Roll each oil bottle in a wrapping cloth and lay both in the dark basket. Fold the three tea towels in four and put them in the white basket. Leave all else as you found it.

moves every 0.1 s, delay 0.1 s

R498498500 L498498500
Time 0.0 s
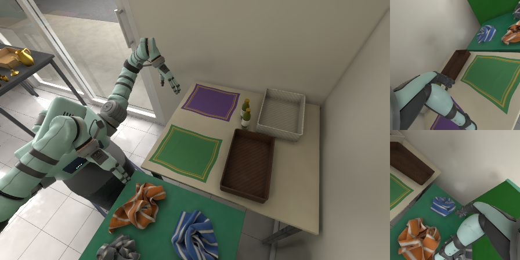C553 R426638319500600500578500438081t513490603i518589604m503590605e363610276 L462642430500600500422500562081t513510603i518411604m503410605e402643485

R498496500 L498496500
R497491501e494488504 L497491501e496488501
R497485501500500499500e489478506 L497486501500500499500e491478503
R496479502e488472507 L496480502e492472505
R496476501499500499500e489470508 L496477501499500499500e495469505
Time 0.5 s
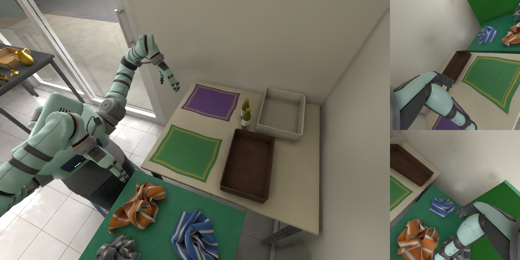C553 R426633320500600500578500438081t513490603i518589604m503590605e360605277 L461638430500600500422500562081t513510603i518411604m503410605e399638485

R498473500e489469509 L498473500e499468505
R499473500e489470509 L499472500e504471504
R499476500e491473508 L499475500e505475504
R499479499e493475506 L499478499e505478504
R499479499e493476506 L499478499e505478504
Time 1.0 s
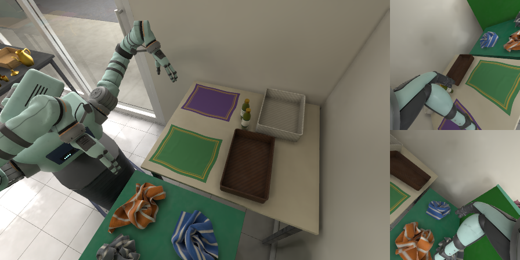C553 R425619320501600499578499438081t513490603i518589604m503590605e353587283 L460624431501600499422501562081t513510603i518411604m503410605e398622488

R498479500e494477506 L498479500e503479504
R498479500e495478506 L498479500e504479504
R499478499e494476506 L499478499e504478503
R499480499e495477506 L499479500e503478503
R499480499e495478506 L499479499e503478503
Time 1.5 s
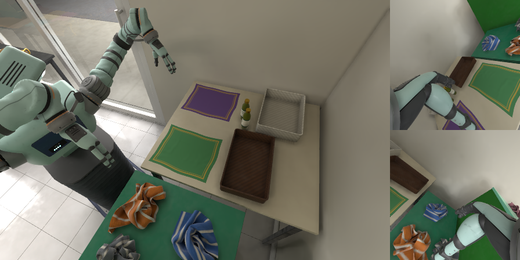C553 R425608320501600499578499438081t513490603i518589604m503590605e349573286 L461613431501600499422501562081t513510603i518411604m503410605e400610490

R499479499e495478507 L499478499e503478502
R499481500e496479506 L499480499e503480502
R499482499e497480506 L499481499e503480502
R499481499e496479506 L499480499e503479502
R499480499e496479506 L499479500e503479501
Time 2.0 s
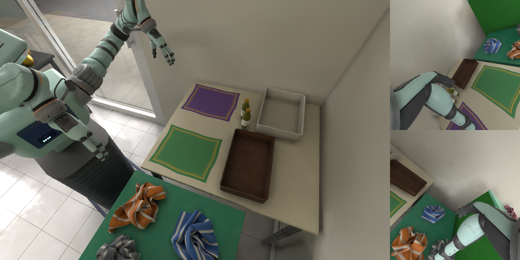C553 R425598320501600499578499438081t513490603i518589604m503590605e346561290 L461602430501600499422501562081t513510603i518411604m503410605e401598492

R499480499501500500500e497479507 L499480500e503479501
R499481499e497480507 L499480499500500500500e504480501
R499481499e498480506 L499480499e504481500
R499483499e498480506 L499482499501500500500e504482501
R500487499500500500500e499481505 L499486499e503483501
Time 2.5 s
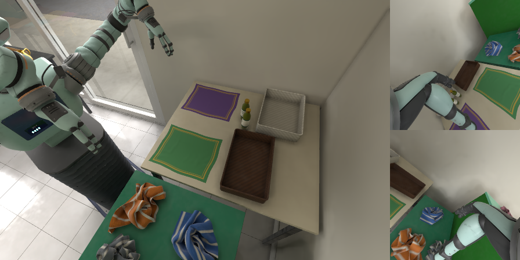C553 R426588320500600500578499438081t513490603i518589604m503590605e344549293 L461592430500600499422501562081t513510603i518411604m503410605e402587493

R500492499e500488504 L499491499
R499497499e500495503 L500496499500500500500
hold
R499497499
R498496500500500500500 L498497499
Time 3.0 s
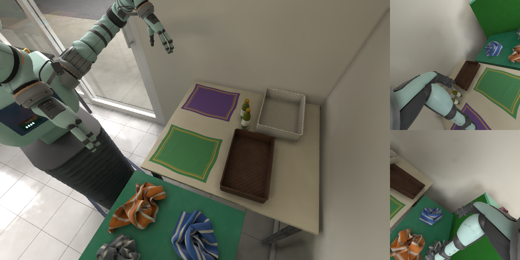C553 R426586319500600500578500438081t513490603i518589604m503590605e343544295 L462590430500600500422500562081t513510603i518411604m503410605e403582493

hold
R497497501 L497497501
L500498504498498500500e501505501
L507501511494494500500e498511504
L517505522488488499500e492519508
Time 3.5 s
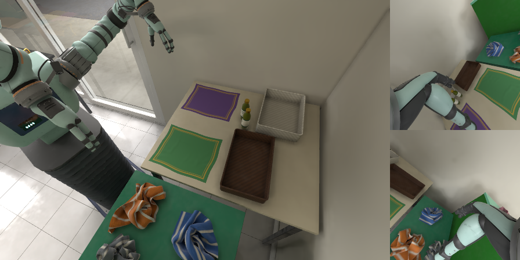C553 R426586319500600500578500438081t513490603i518589604m503590605e343543295 L463590431500600498420501560081t513510603i518411604m503410605e403583493

L526513533482482499500e488531511
L532524542477477500500e486543511
L537539545472475500500e488556507
Re501501500 L541558541470475501500e491567500
L543577527469476503500e496573490
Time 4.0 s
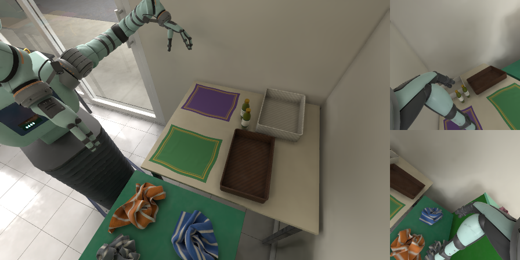C553 R426586319500600500578500438081t513490603i518589604m503590605e343543295 L481605450507590458404518521081t513510603i518411604m503410605e397603498

L540591504470479505500e501577478
L536598476472484506500e507576466
L529594448475490506500e511569456
L520582428480494505500e513559451
L512564419484498504500e513546451
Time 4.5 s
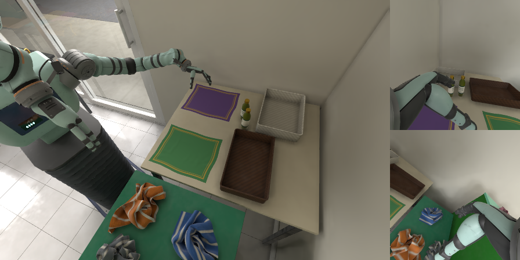C553 R426586319500600500578500438081t513490603i518589604m503590605e343543295 L501654437516559421401506485081t513510603i518411604m503410605e399642484

L504545423488501502500e512533457
L499527439492502501500e509521467
L498513464495501500500e505511480
L498503486498500500500e503504492
hold
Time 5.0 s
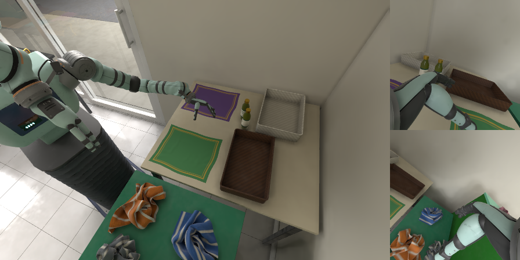C553 R426586319500600500578500438081t513490603i518589604m503590605e343543295 L503673406513545412401500486081t513510603i518411604m503410605e404659464

hold
hold
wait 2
L498497500
L497496500
L498496500
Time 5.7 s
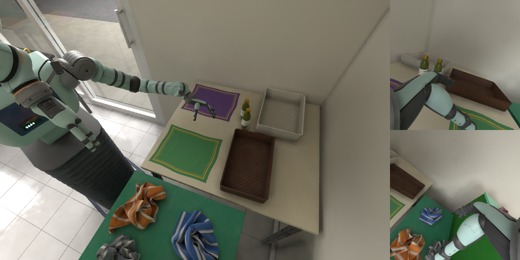C553 R426586319500600500578500438081t513490603i518589604m503590605e343543295 L502673406513545412401500486081t513510603i518411604m503410605e404659464

hold
hold
hold
B499505500
B497516501
B494531502
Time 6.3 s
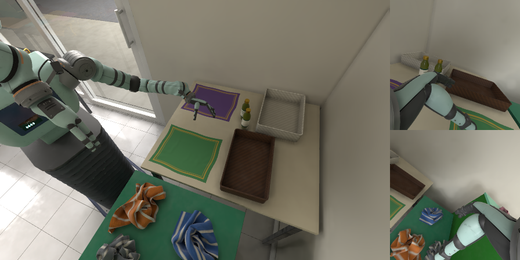C553 R426586320500600500578500438081t513490603i518589604m503590605e343543296 L503672406513546412401500486081t513510603i518411604m503410605e404659465

B491544503
B489552504
B489554504
B490549503
B492539503
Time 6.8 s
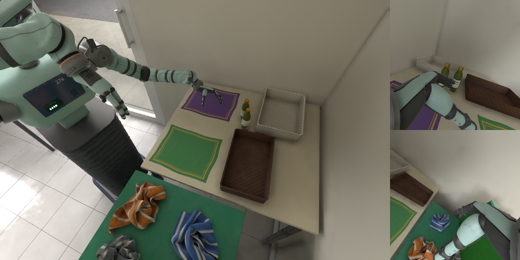C553 R440585347500600499579500439081t513490603i518589604m503590605e355543318 L515673434514545412401499484081t513510603i518411604m503410605e414659487

B495526502
B498512501
R496499494 B504510501
B512520502
B519533503
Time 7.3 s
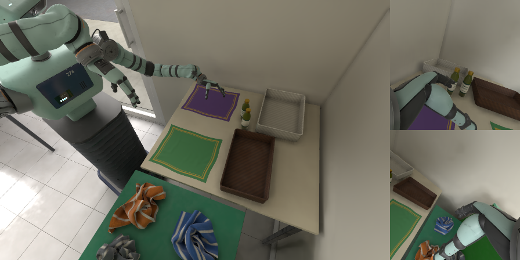C553 R445585354501600500579500439081t513490603i518589604m503590605e362543328 L520671443515546412401501484081t513510603i518411604m503410605e420659500

B523542504
B524544504
B521539504
B515528503
B507513501
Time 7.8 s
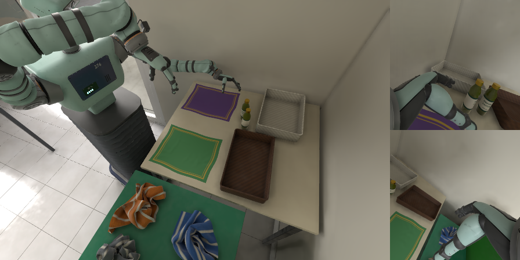C553 R473586368499600499580500440081t513490603i518589604m503590605e386543339 L545674457515545412402499482081t513510603i518411604m503410605e441659510

hold
hold
hold
hold
hold
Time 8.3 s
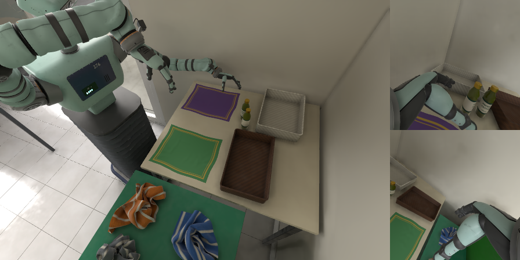C553 R470585367500600500580500440081t513490603i518589604m503590605e389543340 L544671456516546412402500482081t513510603i518411604m503410605e444659512

hold
hold
hold
hold
L508506494t500499500i500501500m500502500
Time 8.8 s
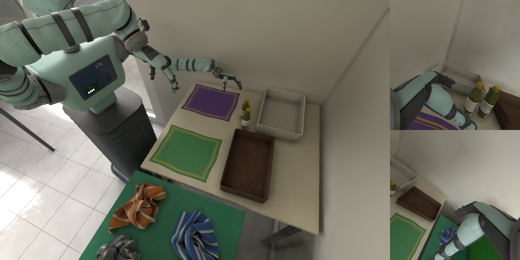C553 R471585367500600500580500440081t513490603i518589604m503590605e389543340 L545672457516545412402500482081t513510603i518411604m503410605e444659512

L518514487t500495501i500505501m500505500
L520515484t500496501i500506501m500505500
L518513485t500494501i500506501m500505500
L514512486t500497500i500501500m500501500
L512510486t500488501i500506501m500503500
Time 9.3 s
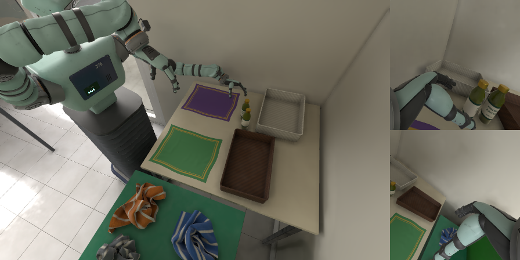C553 R472586368500600500580500440081t513490603i518589604m503590605e389543341 L554680450515545412402500483075t513505605i518418606m504416605e451659503

L510509487t500498500i500501500
L509509488t500491501i500506501m500504500
L507508488t500503499i500499499m500501500
L505507488
L504506488t500505499
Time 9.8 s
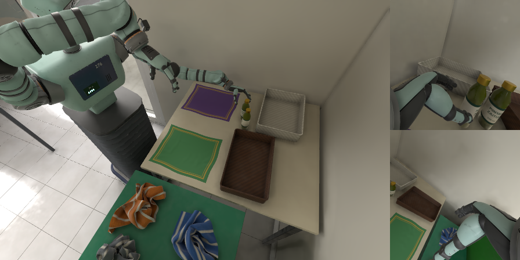C553 R472586368500600500580500440081t513490603i518589604m503590605e389543341 L559686443515545412402500483065t513498605i518422606m504419605e457660494

L503505488
L502505488i500499500
L502504488
L501504488
L499503488
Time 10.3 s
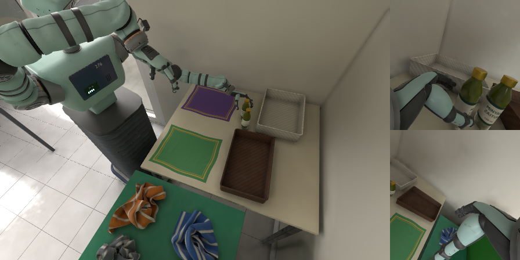C553 R472586368500600500580500440081t513490603i518589604m503590605e389543341 L562690436516545412402500482070t513502604i518419605m504419605e460659487

L497502488
L496500489
L497499493
hold
hold
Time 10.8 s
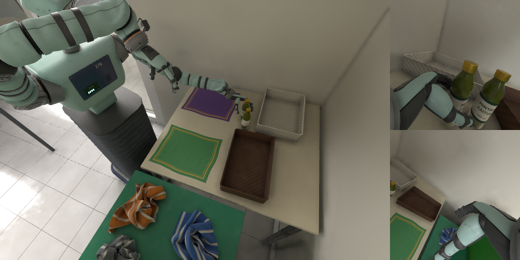C553 R472586368500600500580500440081t513490603i518589604m503590605e389543341 L561692431516545412402500482070t513502604i518419605m504419605e461660484

hold
Lt500493500i500506500m500505500
hold
Li500506500m500505500
Lt500494500i500506500m500505500
Lt500494500i500506500m500505500
Lt500494500i500506500m500505500
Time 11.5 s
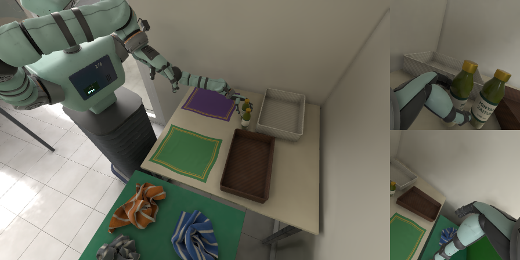C553 R472586368500600500580500440081t513490603i518589604m503590605e389543341 L561692431516545412402500482056t513495604i518426605m504425605e461660484

Lt500495500i500505500m500505500
Lt500495500i500505500m500505500
Li500505500m500505500
Lt500496500i500505500m500505500
Lt500496500i500505500m500505500
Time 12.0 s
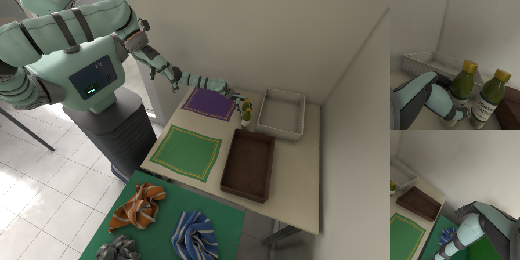C553 R472586368500600500580500440081t513490603i518589604m503590605e389543341 L561692431516545412402500482041t513487604i518435605m504433605e461660484

Li500499500m500505500
Lt500501500i501500500m499500500
Lt500490499i500506499m500502499
Lt501480495i499514497m500506498
Lt502473492i499517495m500509497
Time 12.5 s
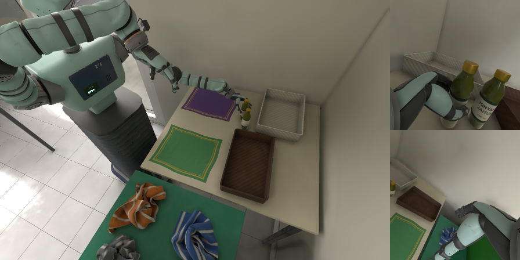C553 R472586368500600500580500440081t513490603i518589604m503590605e389543341 L561692431516545412402500482034t513484604i518438605m503436605e461660484

Li499516496
Lt502475492i500518495m500511497
hold
Lt502475492
Lm501510498
L498494500
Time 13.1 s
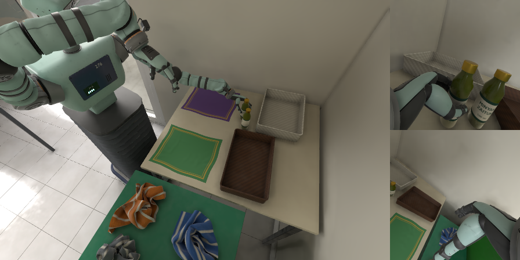C553 R472586368500600500580500440081t513490603i518589604m503590605e389543341 L561692431516545412402500482032t513482604i519440605m503437605e461660483

L498490500
L498486500
L497485500
L497485501
L496486501
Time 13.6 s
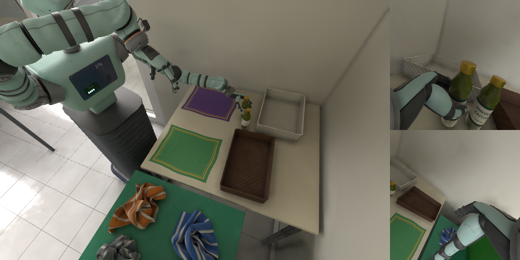C553 R472586368500600500580500440081t513490603i518589604m503590605e389543341 L560687431516546412402500482032t512482604i519440605m504437605e460660486

L493485501502502500500
L488484501506505500500
L480483502508507500500
L471482501509508501500t504474492m500511497
L465483500509508501500
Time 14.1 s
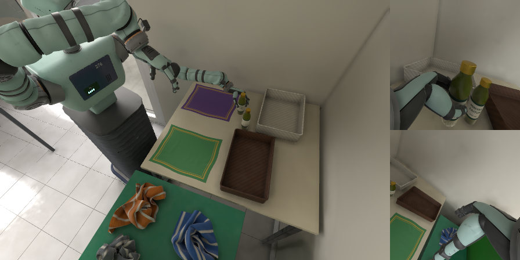C553 R472586368500600500580500440081t513490603i518589604m503590605e389543341 L554680432509554416401501490032t512482604i519440605m504437605e458659493

L462484499509508500500
L463486497509508500500
L467490494509508501500
L471493491510508500500e497499506
L476495488512507498500e500500501
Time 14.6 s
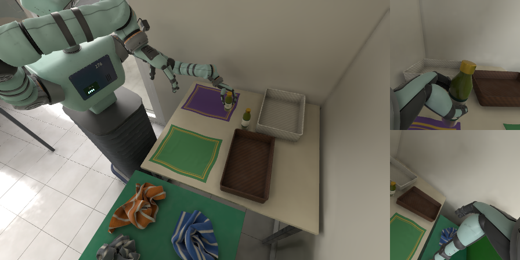C553 R472585368500600500580500440081t513490603i518589604m503590605e389543341 L535675431498568427400501504032t513483604i519440605m504437605e452659504

L478496485514507496500
L478497484515507495500
L478497483515507495500
L478496481514506495500
L478497480514506495500
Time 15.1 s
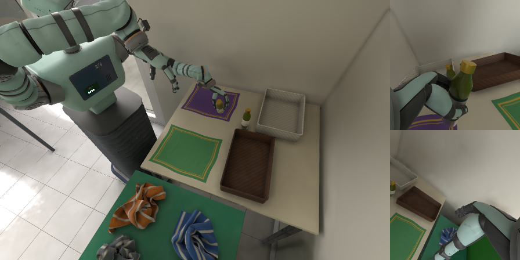C553 R472586368500600500580500440081t513490603i518589604m503590605e389543341 L523675424497585448402506517032t513483604i519440605m504437605e453658504

L478498478514506495500
L477498476515506495500
L477499474515506495500
L477500473514507495500
L477500471514507496500
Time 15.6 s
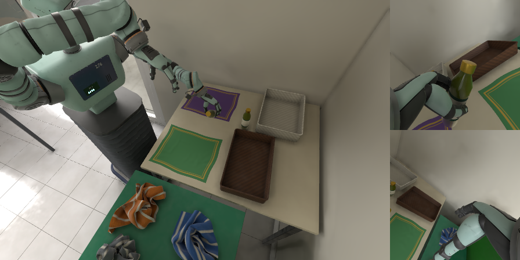C553 R472586368500600500580500440081t513490603i518589604m503590605e389543341 L512676412502596473405510530032t513483604i519440605m504437605e457660495

L477502469515506496500
L477503468515506495500
L476503467514506495500
L477504465514506495500
L477505463514506495500
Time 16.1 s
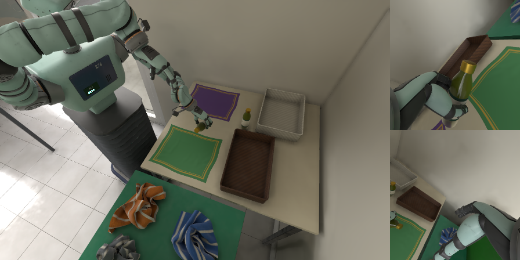C553 R472586368500600500580500440081t513490603i518589604m503590605e389543341 L500678395510600500410509543032t513483604i519440605m504437605e460662476

L477507462514506495500
L477508460515506495500
L477509459514507495500e496490453
L478510458514507495500e496486453
L479512456514506495500e493483450
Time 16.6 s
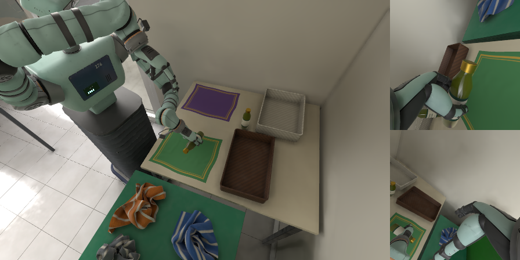C553 R472585367500600500580500440081t513490603i518589604m503590605e389543341 L488684374522594526417504555032t514483604i519440605m504437605e457661451

L483509466510505497500
L492503485504502499500
L498499498
hold
hold
